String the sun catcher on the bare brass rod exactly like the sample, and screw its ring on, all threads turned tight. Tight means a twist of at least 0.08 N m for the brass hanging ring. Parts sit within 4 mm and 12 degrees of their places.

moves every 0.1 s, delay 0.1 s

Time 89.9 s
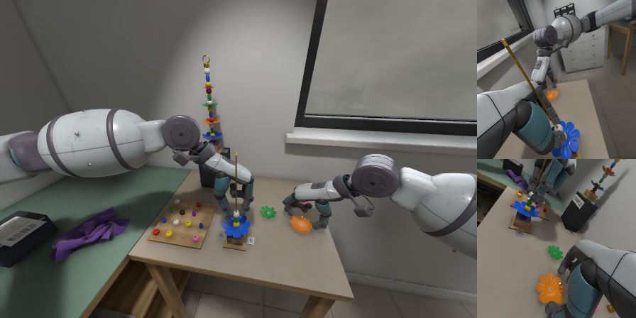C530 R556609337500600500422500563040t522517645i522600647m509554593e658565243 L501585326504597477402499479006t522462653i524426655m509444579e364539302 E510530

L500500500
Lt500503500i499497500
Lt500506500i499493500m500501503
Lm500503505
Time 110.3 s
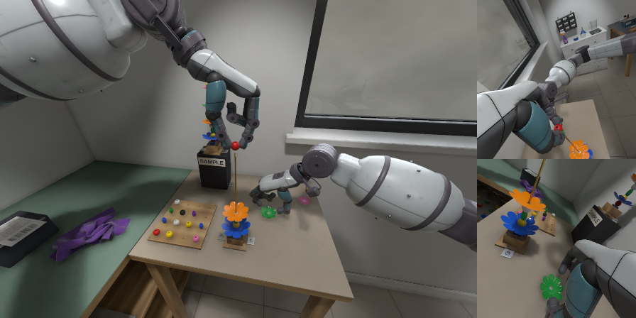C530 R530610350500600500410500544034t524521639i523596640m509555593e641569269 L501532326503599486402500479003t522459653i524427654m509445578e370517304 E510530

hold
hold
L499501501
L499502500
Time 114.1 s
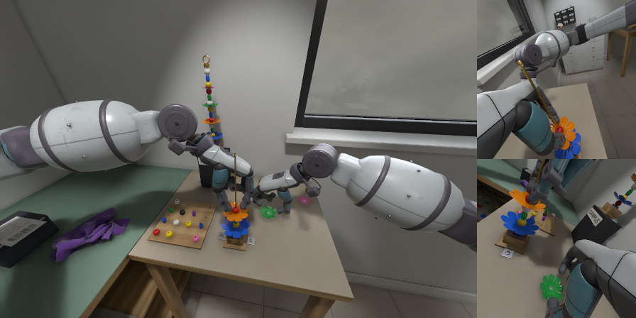C530 R530610350500600500410500544034t524521639i523596640m509555593e641569269 L501579326505597477402500479011t522465653i523421655m509445579e364538302 E510530

Lt500501500i500498500m500500507
Lm500500504
Lm500502505
Lm500502505
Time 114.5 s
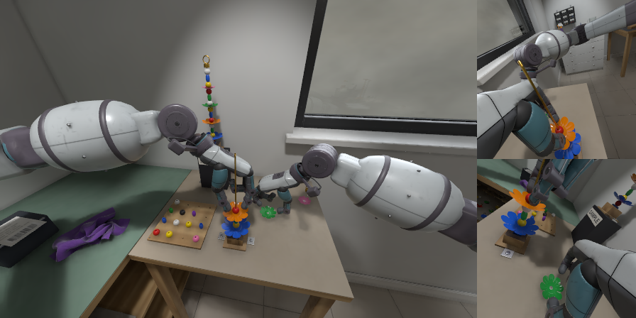C530 R530610350500600500410500544034t524521639i523596640m509555593e641569269 L501579326505597477402500479013t522465653i523419655m509445586e364538302 E510530

hold
Lm500499502
Lm500499502
L500493502
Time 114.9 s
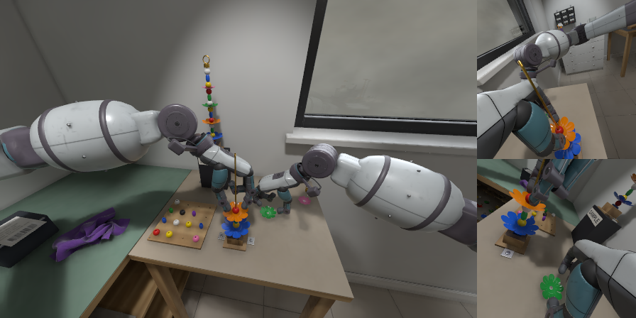C530 R530610350500600500410500544034t524521639i523596640m509555593e641569269 L501579326505597477402500479012t521466653i523418655m509447591e364538302 E510530

L499483506m500499502
L495482518
L489489532e504496503
L480506530501496501500e491500492
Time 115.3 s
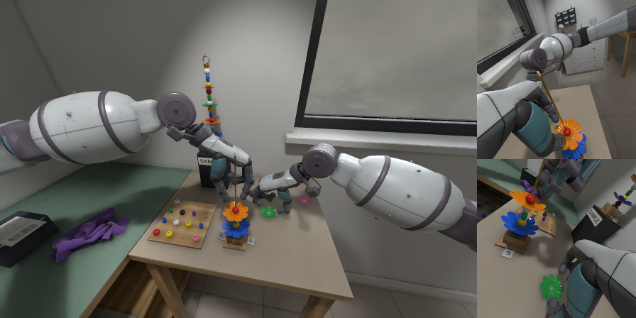C530 R530610350500600500410500544034t524521639i523596640m509555593e641569269 L499574331505597477402500479013t522466653i523418655m509446593e365537303 E510530

L471525514503490501500
L464537499504486502500
L462540492505485502500
L465539492505486502500
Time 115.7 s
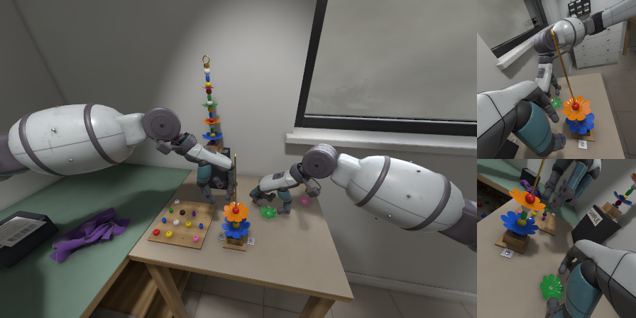C530 R530610350500600500410500544034t524521639i523596640m509555593e641569269 L486585337506598481406499465013t521466653i523418655m509446593e357539295 E510530

L467539493505487501500
L473534495503491501500e480505470
L480527496e487502480
L489516498
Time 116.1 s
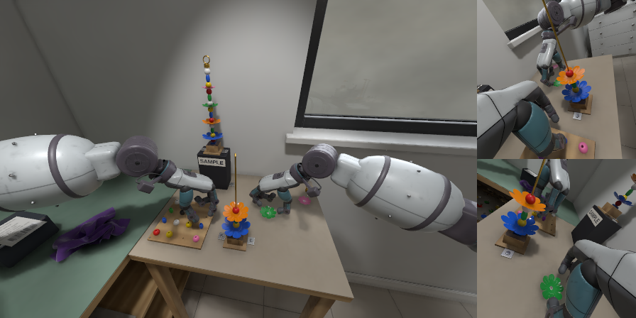C530 R530610350500600500410500544034t524521639i523596640m509555593e641569269 L473600334507599488413500450013t521466653i523418655m509446593e345543279 E510530

L496507499
hold
hold
L500501500
L501507500
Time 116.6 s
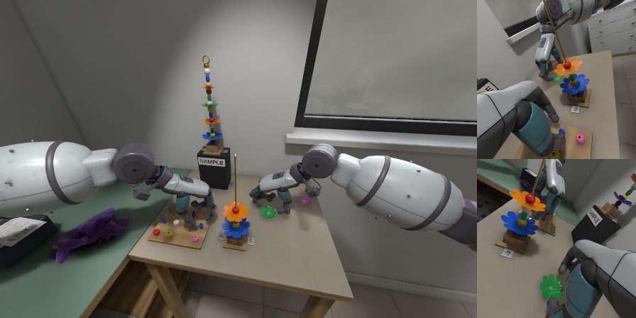C530 R530610350500600500410500544034t524521639i523596640m509555593e641569269 L471603334507599488413500450013t521466653i523418655m509446593e343544276 E510530

L501512500
L501513500
L500511500
L500508500
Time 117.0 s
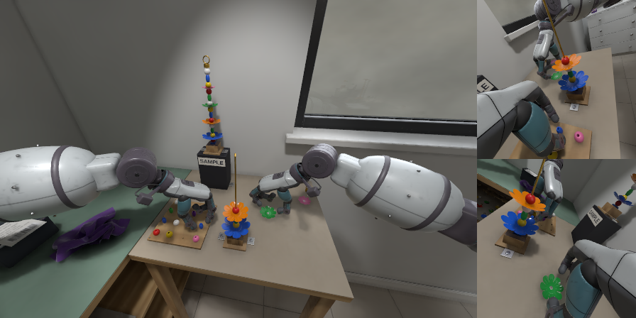C530 R530610350500600500410500544034t524521639i523596640m509555593e641569269 L472607334507599488413500450013t521466653i523418655m509446593e344545277 E510530

L500504500
hold
hold
Lt500497500i500503500
Lt500496500i500504500
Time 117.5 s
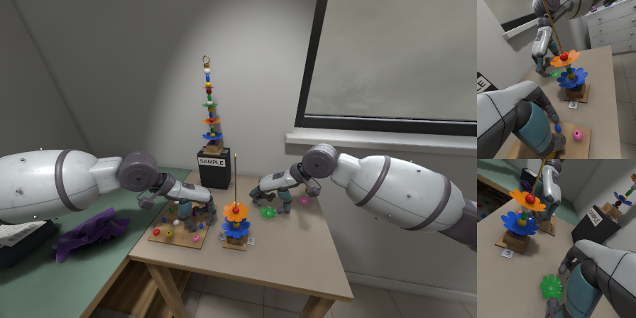C530 R530610350500600500410500544034t524521639i523596640m509555593e641569269 L472610334507599488413500450013t521466653i523418655m509446593e344546277 E510530

Lt500496500i500504500
Lt500496500i501504500
Lt500496500i501504500
Lt500496500i501504500
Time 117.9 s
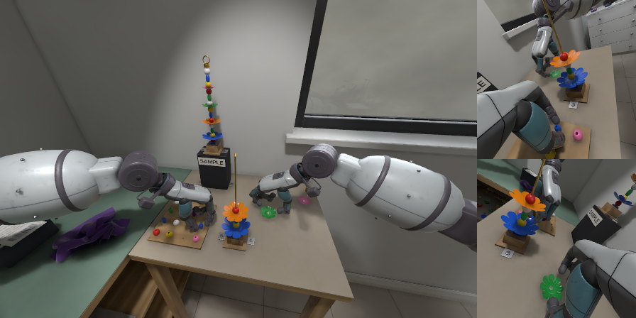C530 R530610350500600500410500544034t524521639i523596640m509555593e641569269 L472610334507599488413500450006t522461653i524424655m509446593e344546277 E510530

Lt500496500i500504500
Lt500496500i500504500
Lt500501500i500502500
Lt500496499i501504499m500500499
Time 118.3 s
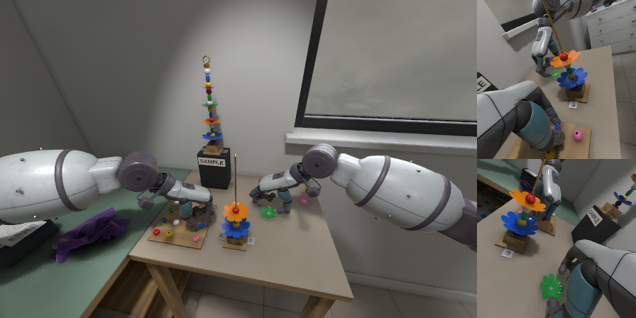C530 R530610350500600500410500544034t524521639i523596640m509555593e641569269 L472610334507599488413500450001t522458654i524427655m509446593e344546277 E510530

Lt500491497i501508497m500501496
Lt501486496i502512496
Lm500500496
Lm500500496
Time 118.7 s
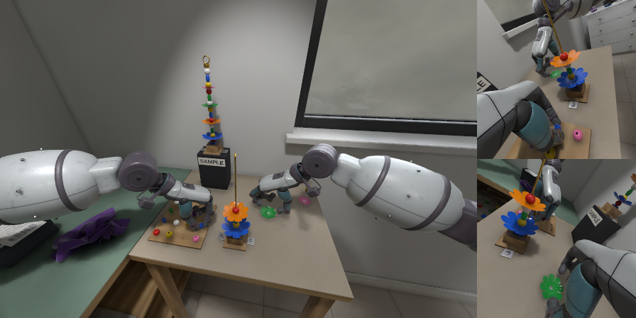C530 R530610350500600500410500544034t524521639i523596640m509555593e641569269 L472610334507599488413500450000t522457653i524429655m509446589e344546277 E510530

Lm500500496
Lm500500496
Lm500500496
hold
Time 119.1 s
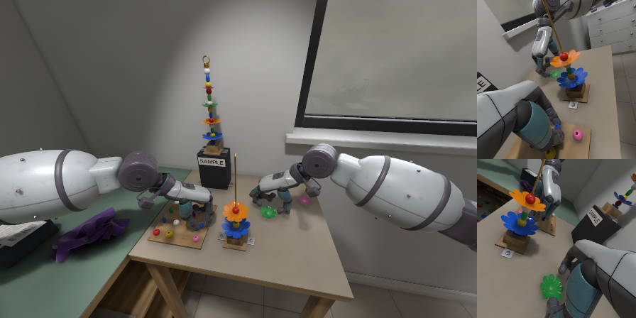C530 R530610350500600500410500544034t524521639i523596640m509555593e641569269 L472610334507599488413500450000t522457653i525429655m509446584e344546277 E510530

Lm500500496
L500498500
L500494500
L500486500m500498498
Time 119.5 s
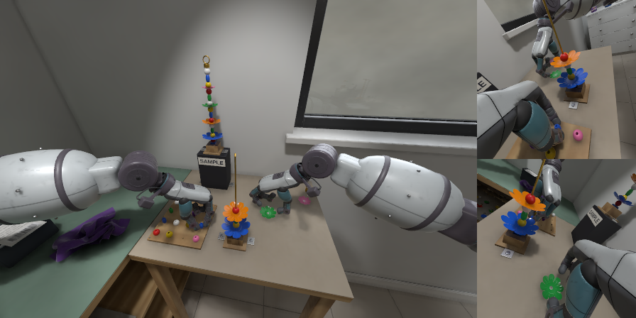C530 R530610350500600500410500544034t524521639i523596640m509555593e641569269 L472609334507599488413500450000t522457653i525429655m509446580e344546277 E510530

L501476500
L503464499500502500500
L507453498500505500500e505485508
L509446497500507500500e507483511
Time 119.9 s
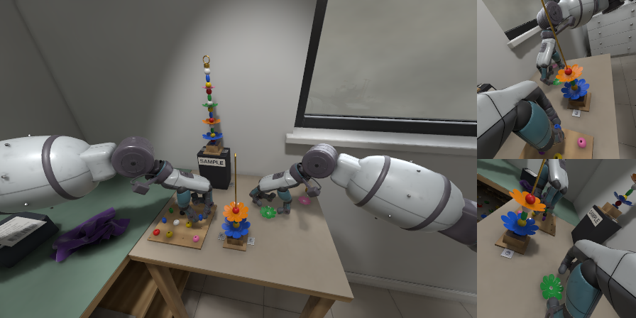C530 R530610350500600500410500544034t524521639i523596640m509555593e641569269 L473597334507599488412500452000t522457653i525429655m509444579e344544277 E510530

L510444497500507500500e509483513
L510445497500507500500e510483514
L509445498500507500500
L510445498499507500500
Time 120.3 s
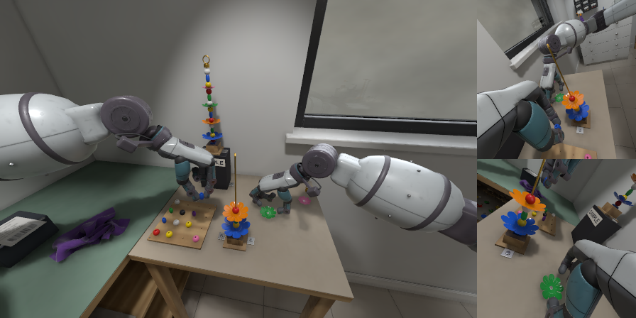C530 R530610350500600500410500544034t524521639i523596640m509555593e641569269 L477569332506599488407501463000t522457653i525429655m509444579e348535283 E510530

L510446497499507501500
L510445497499507501500e516480517
L510444498500507500500e517477517
L514447496500507500500e519476518
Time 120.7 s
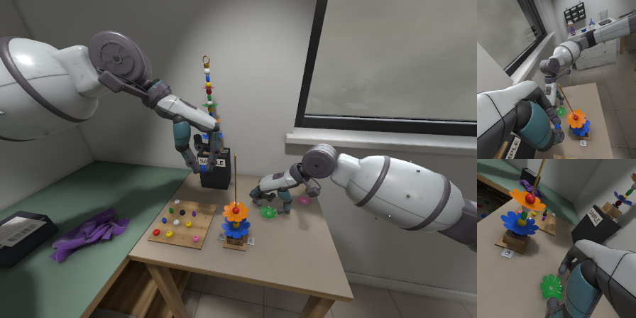C530 R530611350500600500410500544034t524521639i523596640m509555593e641569269 L481548331504599487404500471000t522457653i525429655m509444579e353529289 E510530

L521453494499506500500
L532465492499504500500
L541482489500502500500
L538497490e524487519
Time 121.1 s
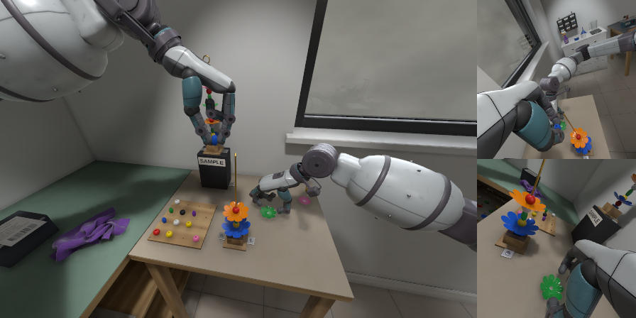C530 R530610350500600500410500544034t524521639i523596640m509555593e641569269 L492530328503599486402500479000t522457653i525429655m509444578e363519298 E510530

L524507494
L510509497
L501507499
hold
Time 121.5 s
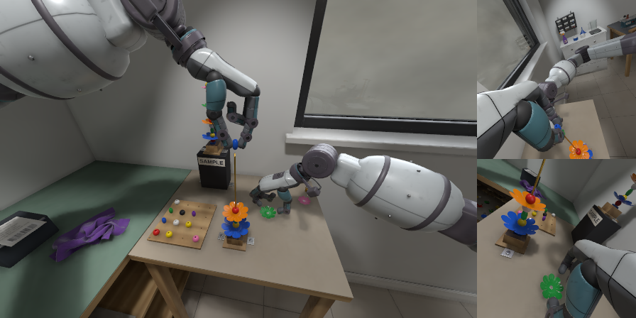C530 R530610350500600500410500544034t524521639i523596640m509555593e641569269 L501532326502599486402500479000t522457653i525429655m509444578e370516304 E510530

hold
L501500500
hold
hold
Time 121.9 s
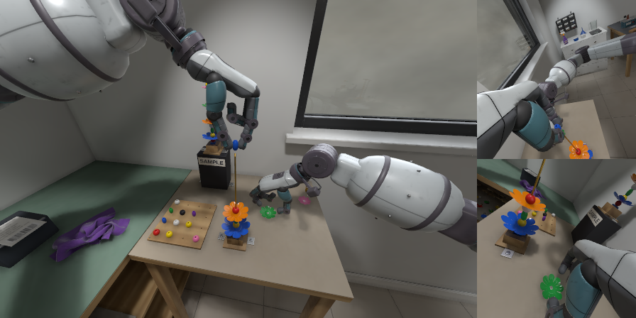C530 R530610350500600500410500544034t524521639i523596640m509555593e641569269 L501533326503599487402500479000t522457653i525429655m509444578e370517304 E510530

L499502500
L500503500
L500504500
L500505500
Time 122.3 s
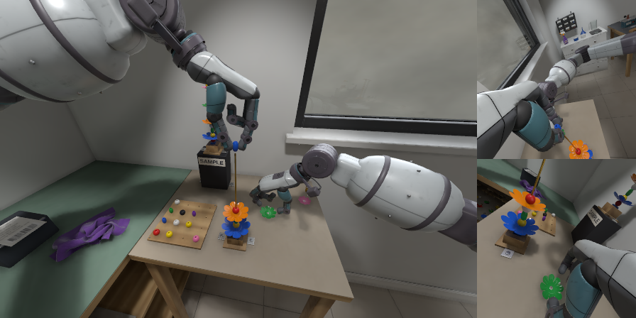C530 R530610350500600500410500544034t524521639i523596640m509555593e641569269 L501533326503599487402500479000t522457653i525429655m509444578e370517304 E510530

L500506500
L500506500
L500505500
L500503500
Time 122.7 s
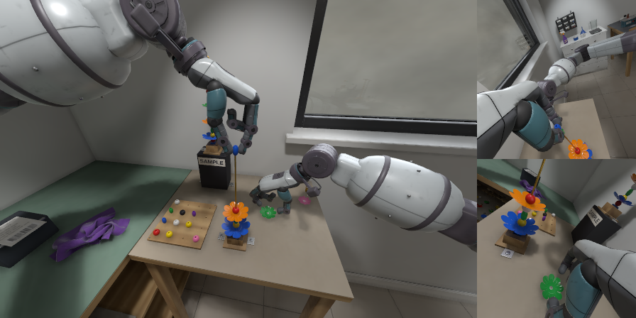C530 R530610350500600500410500544034t524521639i523596640m509555593e641569269 L501536326503599487402500479000t522457653i525429655m509444578e369518304 E510530

hold
Lt502488496
hold
L500502500
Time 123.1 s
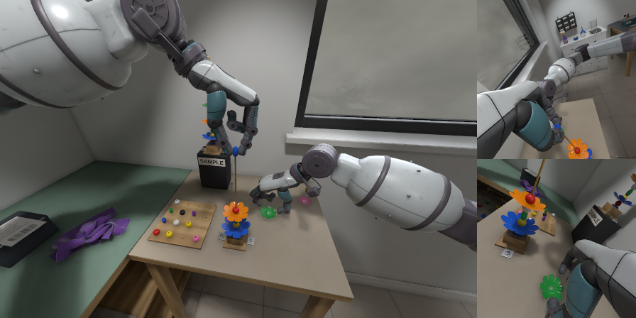C530 R530610350500600500410500544034t524521639i523596640m509555593e641569269 L501536326503599487402500479000t522456653i525428655m509444578e369519304 E510530

L500509501498500500500
L500518501497500500500
L500527502496500499500
L500534502495500498500e494517498
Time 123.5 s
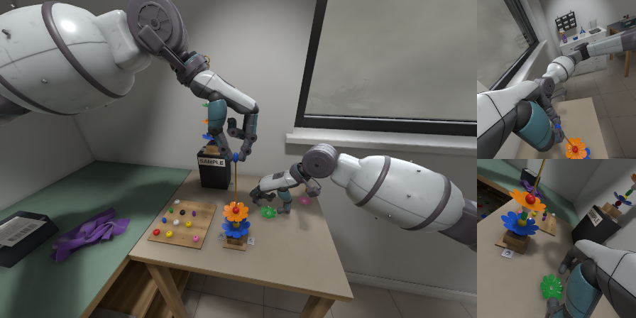C530 R530610350500600500410500544034t524521639i523596640m509555593e641569269 L501543326503598483402500479000t522456653i525428655m509444578e368523304 E510530

L499538501494500499500e494517497
L499539501495500499500e495518498
L500539501e495518498
L500539500e494517497
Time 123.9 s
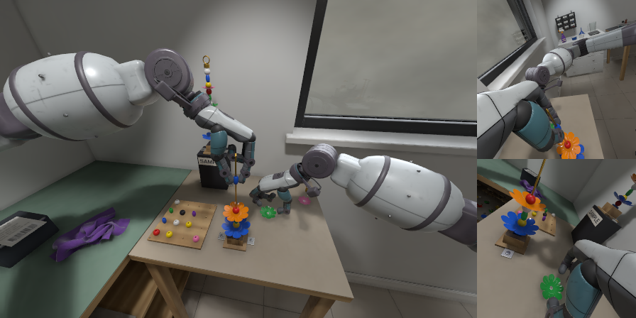C530 R530610350500600500410500544034t524521639i523596640m509555593e641569269 L501560326505597476402500479000t522456653i525428655m509444578e366530303 E510530

L500537500e497514498
L500532500
L500524500
L500516500t501493498i501508497
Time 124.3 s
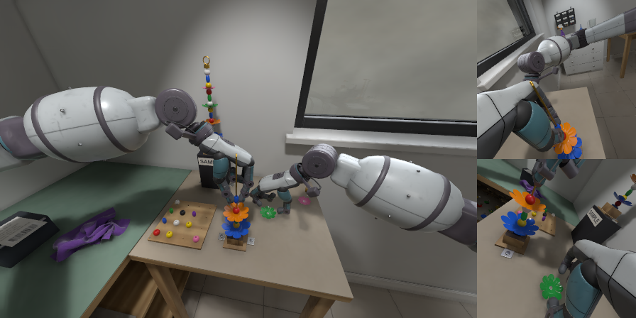C530 R530611350500600500410500544034t524521639i523596640m509555593e641569269 L501574326505597476402500479000t522456653i525428655m509444578e365535303 E510530

L500507500t500498500i500502500
L500502500t500501500i500499500
hold
Lt500501500i500499500
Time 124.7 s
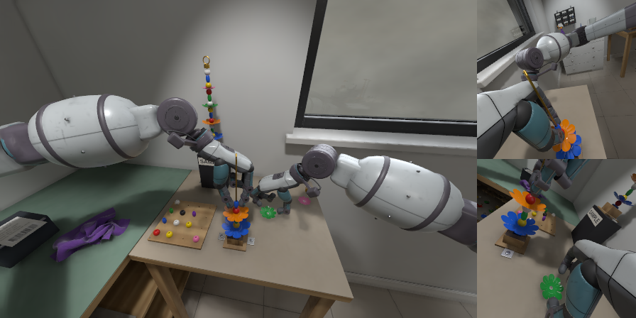C530 R530611350500600500410500544034t524521639i523596640m509555593e641569269 L501576326505597476402500479002t522458653i524427655m509444578e365537303 E510530

Li500499500
Lt500503500i499496500
Lt500507500i499492500m500501505
Lt500507500
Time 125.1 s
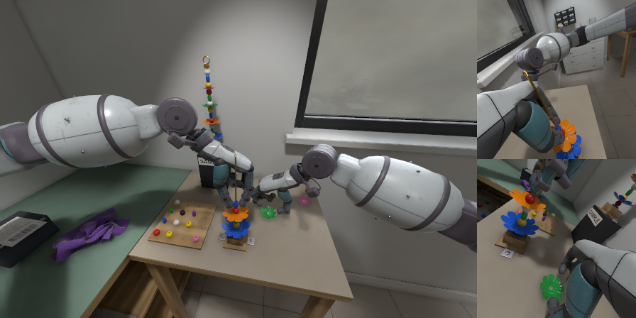C530 R530611350500600500410500544034t524521639i523596640m509555593e641569269 L501576326505597476402500479005t522460653i524424655m509444579e365537302 E510530

Lt500504500m500501509
Lm500500506
Lm499499505
Lm499500503
